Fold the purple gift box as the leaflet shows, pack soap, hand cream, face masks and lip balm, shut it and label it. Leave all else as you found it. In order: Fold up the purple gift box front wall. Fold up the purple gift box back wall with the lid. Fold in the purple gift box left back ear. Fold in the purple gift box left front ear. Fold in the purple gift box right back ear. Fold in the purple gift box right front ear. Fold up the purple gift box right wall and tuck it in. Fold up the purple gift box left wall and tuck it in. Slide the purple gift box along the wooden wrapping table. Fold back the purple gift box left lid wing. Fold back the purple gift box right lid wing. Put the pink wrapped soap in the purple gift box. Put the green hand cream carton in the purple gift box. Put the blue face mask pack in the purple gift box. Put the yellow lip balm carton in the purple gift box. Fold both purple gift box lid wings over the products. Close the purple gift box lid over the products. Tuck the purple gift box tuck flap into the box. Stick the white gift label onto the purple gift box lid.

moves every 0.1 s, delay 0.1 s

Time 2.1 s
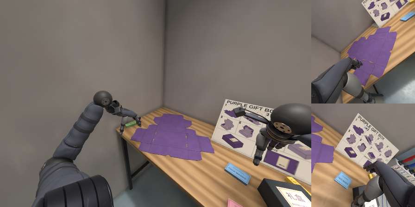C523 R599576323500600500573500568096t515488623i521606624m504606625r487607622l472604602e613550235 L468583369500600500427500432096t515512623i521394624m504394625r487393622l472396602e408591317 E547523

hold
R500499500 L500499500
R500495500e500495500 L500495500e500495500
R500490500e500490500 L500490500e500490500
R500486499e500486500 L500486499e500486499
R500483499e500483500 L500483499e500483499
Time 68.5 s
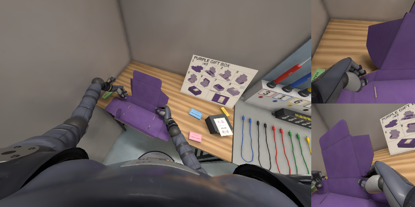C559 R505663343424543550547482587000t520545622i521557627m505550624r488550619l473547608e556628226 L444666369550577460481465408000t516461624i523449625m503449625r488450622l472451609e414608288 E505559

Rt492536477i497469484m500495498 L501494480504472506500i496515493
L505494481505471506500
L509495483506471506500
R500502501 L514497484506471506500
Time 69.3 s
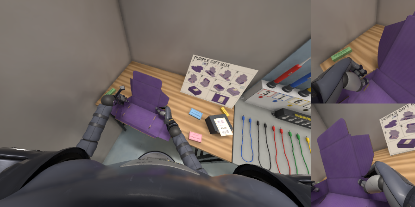C559 R505663343424542550547481586000t520545623i521557627m504550625r488550619l473547608e557628226 L448662358544588517562484424000t518461624i524447626m505451624r488454620l472451609e423625252 E505559

L520502493507472507500e525505498
L521503496507472508500t502474488i499518492e522503509
L522503499508472508500e522502520
L523505501508473508500e523500529
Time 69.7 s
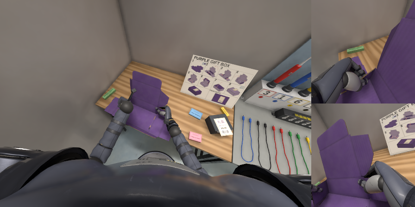C559 R505663343424543550547482587000t520545623i521557627m504550625r488550619l473547608e557628226 L454663355519589542590500457000t516461624i521446626m504450625r488454620l472451609e436627250 E505559

L524505504508473508500e525496537
L521505505507476508500e530494536
L514503504504486505500t498475488i495520491e522496521
L505501500500500500500
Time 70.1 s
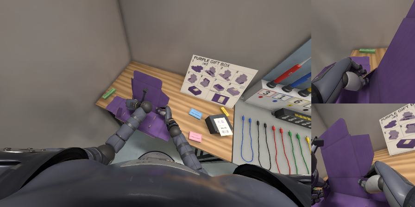C559 R506663343425543550547481586000t520545622i521557627m504550625r488550619l473547608e556628226 L460664357488583554599516498000t519461624i525446626m504450625r488454620l472451609e446626264 E505559

L492499497497518493500i496521490e462502485
L482497495493532488500i500520491m501508496e430497476
Rt491535477i497468484m501494497 L478497496490538488500e422488480
L478496500487539490500e426479492
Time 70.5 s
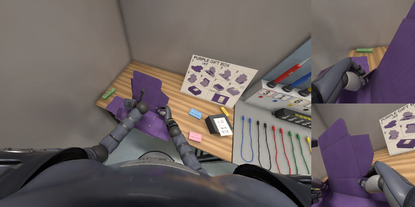C559 R505663343425542550547481586000t520545622i521557627m504550625r488550619l473547608e556628226 L457664357504585552597509478000t517460624i520446626m504449625r488454620l472451609e432626261 E505559

L479497506483537494500e436473510
L482497510482532498500e452471522
L489497507488519500500
L496498502
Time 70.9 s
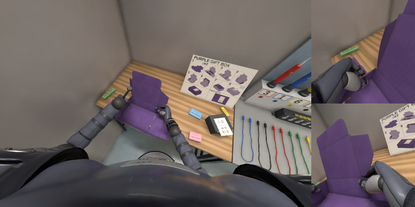C559 R505663343424542550547481587000t520545622i521557627m505551625r488550619l473547608e556628226 L449663357533592520572489432000t516460624i519447626m504449625r487453620l472451609e406615263 E505559

Lt500475488i501517492r501503499
hold
hold
hold
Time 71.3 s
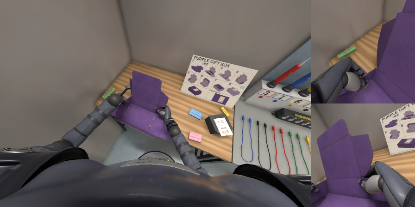C559 R505663343424542550546482587000t520545622i521557627m505551625r488550619l473547608e556628226 L448662357534593515568487428000t515461624i516448625m504450625r488453620l472451609e404614265 E505559

L499500498500499500500
L499500496500498500500
L498500495500497500500
L499500495t499481492i503513495m501505498r500502499
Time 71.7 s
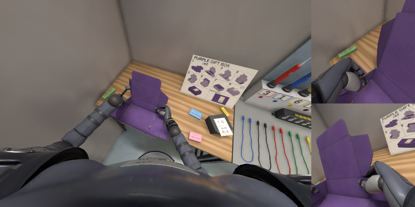C559 R505663343424542549546482587000t520545622i521557627m505550625r488550619l473547608e557628226 L448662356533593516570487430000t515461624i517448625m504450625r488454620l472451609e404614264 E505559

L500500496499499500500t500493498i501504499m500502499r500501500
L500500498499499500500t500501500i499499500m500499500r500499500l500499500
Lt500502500i498499500m500498500r500498500l500497500
Lt499503499i499497499m500497499r500496500l500496500
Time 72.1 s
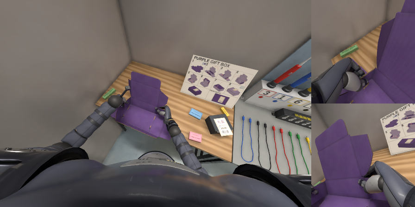C559 R504663343424542549546482587000t520545622i521557627m505551625r488550619l473547608e557628226 L448662355533593516571487431000t516462624i517446626m503448626r488453621l472450609e404614262 E505559

Lt499504499i499497499m500496499r500495500l500495500
Lt499511500i500487499m500488500r500484501l500485500
L500500501t500509501i502488500m500490500r500487500l500488500
Li502492501m500490501r500490500
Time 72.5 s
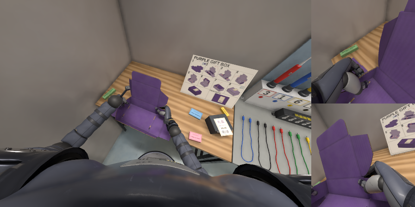C559 R505663343424543549546482587000t520545622i521557627m505550625r488550619l473547608e557628226 L448662355533593516571487431016t515470624i516438625m503440625r488442621l472439610e404614263 E505559

Li503498501m500495500r500493500l500493500
L500500500i503500500r500495501
hold
L498496500500501500500t500503500i501497500m501497500r500497500l500497500
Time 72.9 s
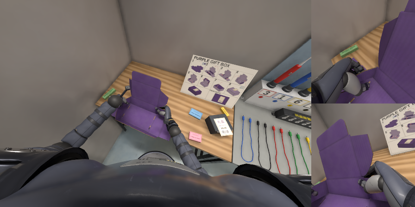C559 R505663343424543549546482587000t520545622i521557627m505550625r488550619l473547608e556628226 L448662355533593516571487431026t515474624i520433625m503433625r488433621l472430609e404614263 E505559

L491478499498505501500r500497500
L485461498497511502500t500504500i500497500m500497500r500497500l500497500
L487466497501522503500i500498500m500498500r500497500l500497500
L493480495506531504500
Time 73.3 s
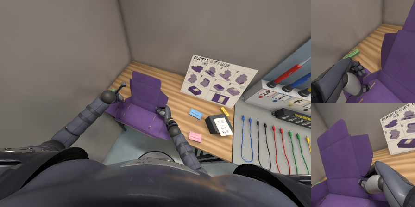C559 R505663343424542550546482587000t520545622i521557627m505550625r488550619l473547608e556628226 L443651354533594510562487423032t515477624i521430625m504430625r488429622l472427609e398610264 E505559

L496490494509535505500r500499500e463466492
L498494494510536505500t500503500i500497500m500497500r500497500l500497500
L499496494510537505500
L500496493511538506500r500498500
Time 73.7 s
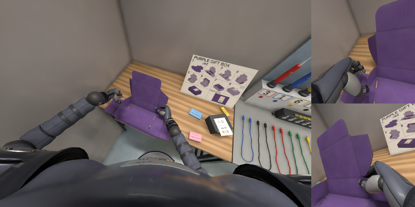C559 R505663343424543550546482587000t520545622i521557627m505550625r488550619l473547608e557628226 L442647351529596506514502401037t515479624i521427625m504427625r488426622l472424610e383595261 E505559

L500497493512538507500
L500498494513537508500t500504500i500496500m500497500r500497500l500497500
L500500495513533509500
L501501494513531509500
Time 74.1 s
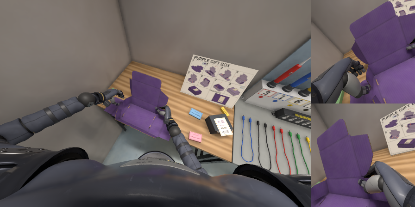C559 R505663343424543550546482587000t520545622i521557627m505550625r488550619l473547608e557628226 L442645348521597509457518411043t515482624i521424625m504424625r487424622l472422610e374579263 E505559

L500502495513528509500t500501500m500499500e495477512
L500502496514524509500e497484509
L501503496513522509500
L502504495514523510500
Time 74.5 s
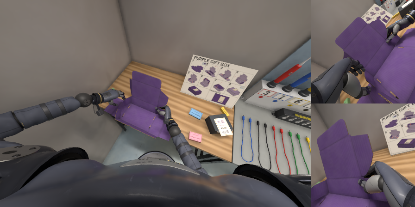C559 R505663343424542550546482587000t520545622i521557627m505550625r488550619l473547608e556628226 L442646346513597522424524440046t515484624i521422625m504423625r487422622l472421610e371570267 E505559

L501504495516524511500e501509492
L501505495518526512500e502515489
L501507494520528513500
L501507494522530514500
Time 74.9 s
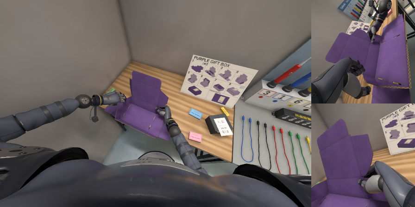C559 R505663343424542550546482587000t520545622i521557627m505550625r488550619l473547608e556628226 L442648345509590542404520478046t515484624i521422625m504423625r487422622l472421610e372573265 E505559

L501508495522531515500
L501507496519526513500
L500504498511514507500
L500501500
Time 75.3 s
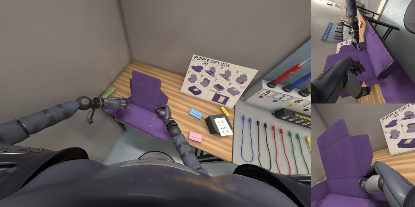C559 R505663343424543550546482587000t520545622i521557627m505550625r488550619l473547608e556628226 L442650343514577562402501521046t515484624i521422625m504423625r487422622l472421610e373577262 E505559

hold
hold
L498512500505509498500t500502500i500498500m500497500r500497500l501497500e507518492
Rt489528483i498471486m500496498r500500501 L496524499510517496500t500503500i500497500m500496500r500496500l501496500e515535486
Rt487524487i498474489m500498499r500501501 L496528499510514496500m500497500r500497500e517534489
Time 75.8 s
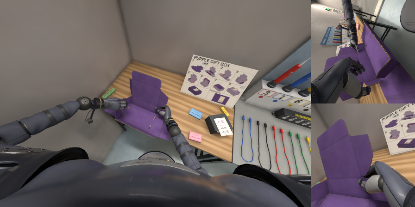C559 R505663343424542550546482587000t520545622i521557627m505550625r488550619l473547608e556628226 L442652343519574564404500528047t515484624i521422625m504422625r487422622l472420610e374581261 E505559

Rt488520489i498476490l500501501 L498527501507509498500
Rt488518491i499478491m499499499 L500527502503505499500
Rt489517492i498479492 L502526504
Rt489515493i499480492 L503520506
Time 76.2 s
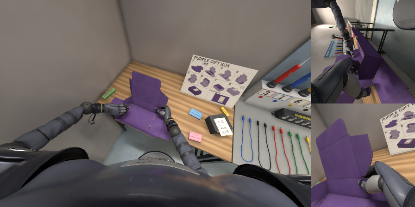C559 R505663343424542550546482587000t520544623i520557627m505551625r488551620l473548609e556628226 L442664343532566568410501543052t515487624i521420625m504419625r487419622l473417610e381594258 E505559

R499503499t491514493m500498499r500501501 L503514507
R497501494 L502507505
R495501488t491513494
R493502486i502481493r500499500
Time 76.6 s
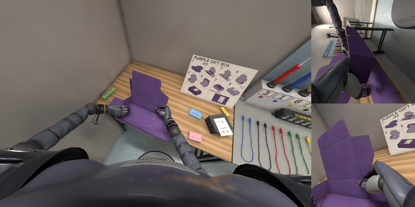C559 R504662342424542550546481587000t518544623i518557627m504552625r488552621l473548609e556628225 L443670346533566568410501543052t515487624i521420625m504419625r487419622l473417610e386599260 E505559

R492503486 L500501501t500496500i500504500m500504500r500504500l500503500
R495503491 L504501508501500500500i500502500m500501500r500505500l500505500
R497503496t491512494i498483493m501496498 L508502514t501491499i500504499m500502499r500506500l500506500
Rt491513494i498484494 L510503514500501500500t501486498i500506499m500503499r500504500l500505500
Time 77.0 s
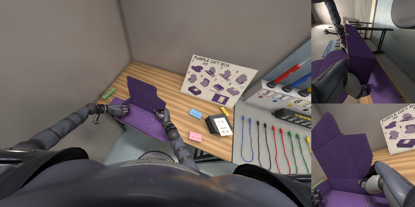C559 R502662338425542550547481586000t518543623i523556627m504553626r488551621l473548609e553627221 L444671347532566568410500543047t515484624i521422625m504422625r487422622l473419610e387600262 E505559

L510504509500503500500
R499504499 L511503503500506500500t501490498i500505500m500503500
L512503499500508500500t500497499i500501500m500501500
L513506498500509499500t500497499i500501500m500501500
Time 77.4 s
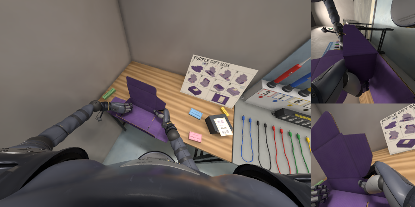C559 R502662338425542550547481586000t518543623i523556627m505553626r488551621l473548609e553627220 L448672351535566566412500547030t516471623i521428624m504425625r487426622l473424610e390602266 E505559

L511508499500509499500t500501500i500499500m500499500e509503513
L507506500500506500500t500498500i500501500m500501500e505501509
Rt493513494 Lt500497500
R499503500 Lt500491498i500504500m500506499r500502500l500502500
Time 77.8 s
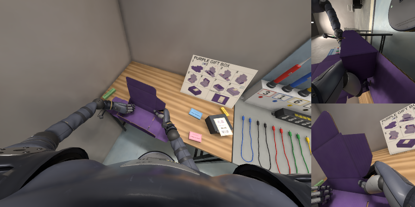C559 R502662338425542550547481586000t518543623i523556627m505553626r488551621l473548609e553627221 L453673350543566561418500557027t516470622i520432624m504425625r487426622l473424610e393603271 E505559

Lt500491498i501505500m500506499r500507500l500506500
Lm500506500l500507500
L501505501501500500500t500494499i501505500m500504500r500506500l500506500
Lt500495499m500503500r500504500l500504500
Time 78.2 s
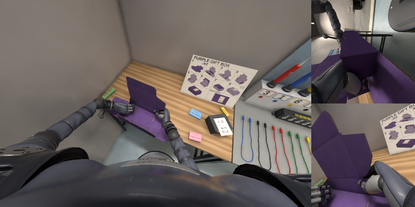C559 R502662338425542550547481586000t518543623i523556627m505553626r488551621l473548609e553627221 L453673350544566561418501558015t516463621i520435624m504431624r487431622l473430610e393603271 E505559

Lt500495499i500505499m500503500r500504500l500503500
L499506501t500495499i500505499m500503500r500503500l500503500
Li500505499m500503500r500503500
Lt500495499i500505499m500503500l500503500
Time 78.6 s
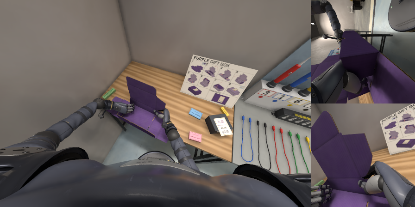C559 R502662338425542550547481586000t519543623i523556627m505553626r488551621l473548609e553627221 L453673350544566561418501558008t516460621i520437624m504435624r488436622l473434610e393603271 E505559

Rt494514495i497484494 Lr500502500
R498503501 L499505500500498500500t501495499i501506499m500502500r500502500
R497503502 L499505500501497500500t501494499l500502500
R497503503 L499506500501496500500t501494498i501507499m500502500r500502500
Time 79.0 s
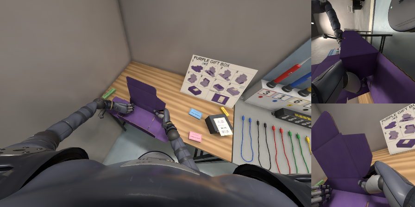C559 R502662338425542550547481586000t519543624i523556627m505553626r488551621l473548609e553627221 L453673350543566561418501557006t516459621i520438624m504438624r488439622l473437610e393603271 E505559

R497503503 L498506500500496500500
R497503504 L498506500500497500500t501492498m500502500r500502500l500502500
R496503504 L498506500500497500500t501492497i500507498
R496504502 Lm500502499r500502500
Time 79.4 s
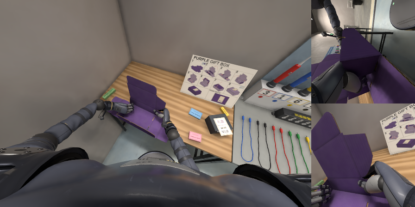C559 R502662339425542550547481586000t519543624i522556627m505553626r488551621l473548609e553627222 L453673350540566564415501553004t516459621i520439624m504440624r488441622l473439610e392603270 E505559

Rt495514494 Lt501492497i500507498l500502500
Lm500501500
Lt501491497
hold
R497504501
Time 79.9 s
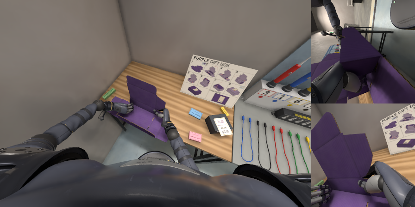C559 R502662339425542550547481586000t519543624i522556627m505553626r488551621l473548609e552627222 L453673350539566564414501551002t516458622i520440624m504442624r488443622l472442610e392603269 E505559

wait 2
R499502501
R500501500t496511496i498487496m500497499
R501501500t499504499i499496499m500499500 L500506500
Rt500499500i500501500m500501500r500501500l500501500
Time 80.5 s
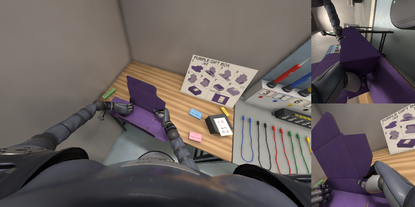C559 R502662338425543550547481586000t519543624i522557627m505553626r488551621l473548609e553627221 L453673350539566564414501551002t516458622i520440624m504442624r488443622l472442610e392603269 E505559

Rt500498500i501503500m500502500r500503500l500502500
Rt499497499i500503499m500503499r500504500l500504500
Rt499496500i500504500m500504500r500505500l499505500
Rt498487501i499510499m500512500r500509500l498516500
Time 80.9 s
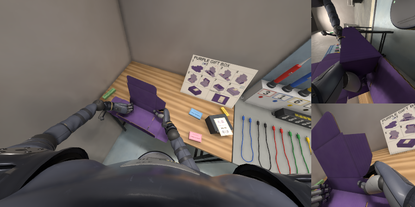C559 R502662338425543550547481586002t519540624i522560627m505555626r488554621l473551609e553627221 L453673350539566564414501551002t516458622i520440624m504442624r488443622l472442610e392603269 E505559

Rt497486501i499511499m500513500r500515501l499515500
Rt497489500i499507498r500511501l500512500
Rr500507501l501508500
Rm499501500r500503500
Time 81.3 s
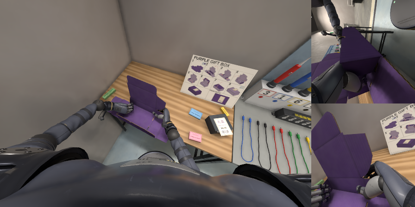C559 R502662338425543550547481586028t516526624i521570625m505569626r488568622l472567609e553627221 L453673350539566564414501551002t516458622i520440624m504442624r488443622l472442610e392603269 E505559

R499500501t499499500
R501500500499500500500t499496500i500503500m500504499r500504500l500505500
R511498495496502502500t499493500i500505500m500506499r500506500l500507500 Lt502491497m500501500r500501500
R522497489493504504500t500496500i500503500m500504500r500504500l500504500
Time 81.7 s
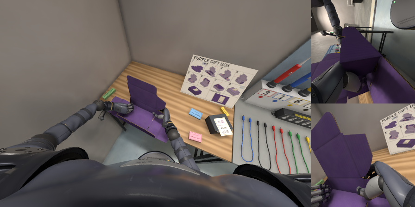C559 R503662338425543550547482586033t515523624i521572625m504571625r488572622l472573609e554627221 L453673350539566564414501551002t516458622i520440624m504442624r488443622l472442610e392603269 E505559

R527497486491504504500t500491500i500508500m500509500r500509500l501508500
R525498487491504501500t500496500i500504500m500504500r500504500l500504500
R517501489493503492500t500491500i500509500m500509500r500509500l501506500 Lt502491496i500508498r500501500l500501500
R508504491495502483500l500505500e498497490
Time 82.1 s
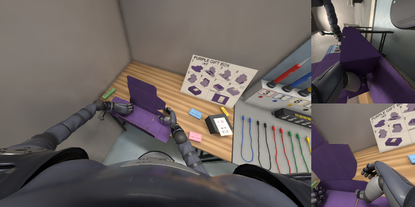C559 R514661332427548549553494585048t515516624i521578625m504579625r488579622l473581609e562625215 L453673350539566564414501551001t516457622i520440624m504443624r488444622l472442610e392603269 E505559

R501507492495501477500e488498492
R499509492495500473500l500503500e478497492
R498510492496500472500t500499500e478498495
R497509492496500473500e489500500
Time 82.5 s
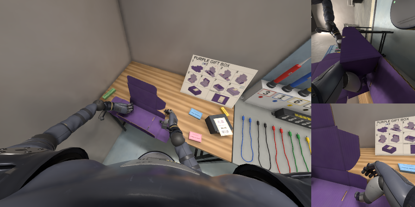C559 R516665327450574545549481585059t515510624i521584625m504584625r488585622l473587609e557624210 L453673350539566564414501551001t516457621i520440625m504443624r488445622l472443610e392603269 E505559

R498506496497500483500e498501503
hold
R500501501
hold
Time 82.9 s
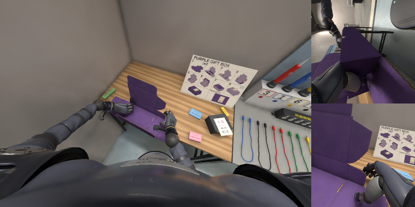C559 R516667325466584543545474586060t515509624i521584625m504584625r488585622l473587609e555624211 L453673350539566564414501551001t516457621i520440625m504443624r488445622l472443610e392603269 E505559

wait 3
R499501502
hold
hold
R500501501
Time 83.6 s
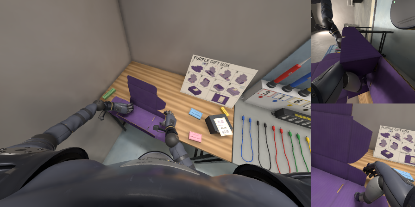C559 R516667325466584543545474586060t515509624i521584625m504584625r488585622l473587609e555624211 L453673350539566564414501551001t516457621i520440625m504443624r488445622l472443610e392603269 E505559

hold
R499500499
R491499492e502499496
R483498484e505498493
R481497480501501499500e508498493
R482497480e510499496
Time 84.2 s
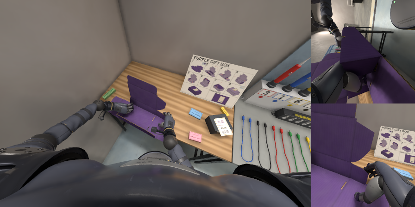C559 R512667322466584543545474586060t515509624i521585625m504584625r488585622l473587609e555624209 L453673350539566564414501551001t516457621i520440625m504443624r488445622l472443610e392603269 E505559

R488498488500500500500e507500498
hold
Ri500498500
hold
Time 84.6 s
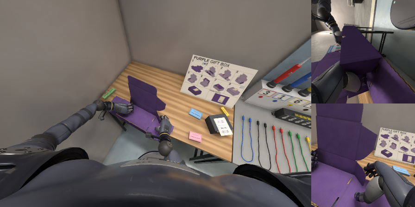C559 R507666316467584544545473585061t515509624i521586625m504584625r488585622l473587609e558623208 L453673350539566564414501551000t516457621i520440625m504443624r488445622l472443610e392603269 E505559

Ri500497500
hold
R497500500i500497501
R486500497500501500500e499501505
R475499494500502500500e498503511
R471499498500502500500e493505516
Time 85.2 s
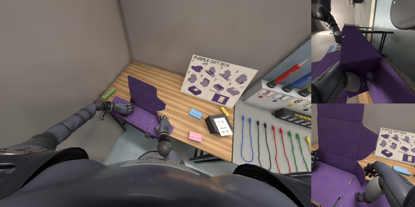C559 R505666315467583544546473585060t515509624i521585626m504584625r488585622l473587609e558624209 L453673350539566564414501551000t516457621i520440625m504443624r488445622l472443610e392603269 E505559

R471500506e484505516
R474501514e483505521
R478501520499500500500i501498499e491506531
R484502526i501499499e500507540
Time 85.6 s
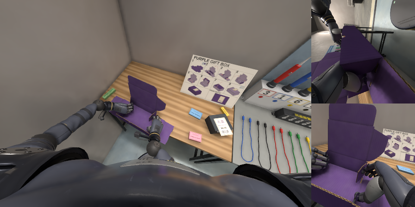C559 R493665317468583545548473584059t515509624i521583626m504584625r488585622l473587609e552626217 L453673350539566564414501551000t516457621i520440625m504443624r488445622l472443610e392603269 E505559

R489503528e504506541 L499506500
R495502518i500502500e503503526
R500501504i500502500e505501508
R508499483i500502500e516500491
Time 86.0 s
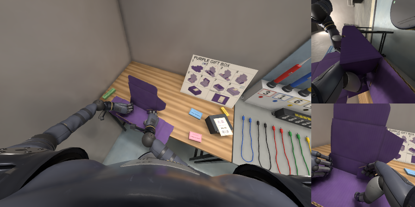C559 R488666326468584544548474584058t515509624i521582625m504584625r488585622l473587609e552628231 L453673350539566564414501551000t516456621i520440625m504443624r488445622l472443610e392603268 E505559

R517498467e526499476
R528499466e533496471
R536499470e537493472
R536499467e538490469
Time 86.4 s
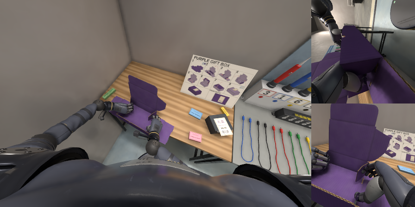C559 R495665315468584544548474584060t515509624i521584625m504584625r488585622l473587609e563627224 L453673350539566564414501551000t516456621i520440625m504443624r488445622l472443610e392603269 E505559

R530499459e535487466
R516499455e524485467
R503499454e512486470
R488500453e499489472
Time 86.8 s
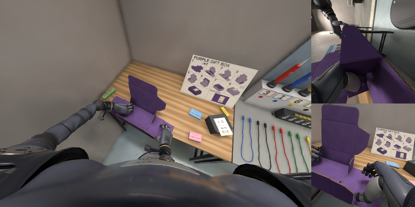C559 R508664298468584544548474584060t515509624i521584625m504584625r488585622l473587609e577622209 L453673350539566564414501551000t516456621i520440625m504443624r488445622l472443610e392603269 E505559

R477501454e489492475
R471502463
R469503475
R466505496
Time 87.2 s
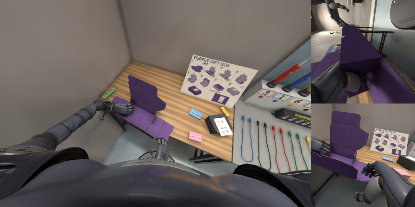C559 R500665278468584544548474584060t515509624i521584625m504584625r488585622l473587609e574618199 L453673350539566564414501551000t516456621i520440625m504443624r488445622l472443610e392603269 E505559

R466506513
R478504514
hold
R500501501
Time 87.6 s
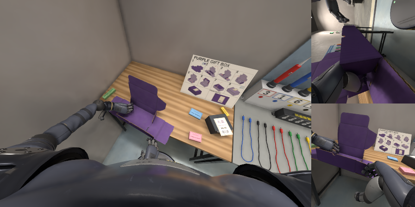C559 R487666279468584545548474584060t515509624i521584625m504584625r488585622l473587609e562620201 L453673350539566564414501551000t516456621i520440625m504443624r488445622l472443610e392603268 E505559

hold
hold
Lt503493498i501508498m500501500
R502500503
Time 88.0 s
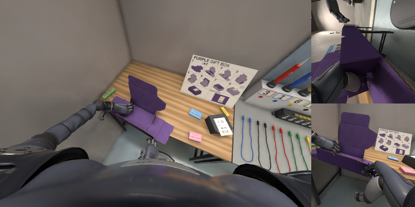C559 R487667279468584544548474584060t515509624i521584625m504584625r488585622l473587609e561620201 L453673350539566564414501551000t516456621i520440625m504443624r488445622l472443610e392603269 E505559

R511500513
R518501525 Lt502492497i500509497r500501500l500501500
R516501533
R509502537500501500500e501508521
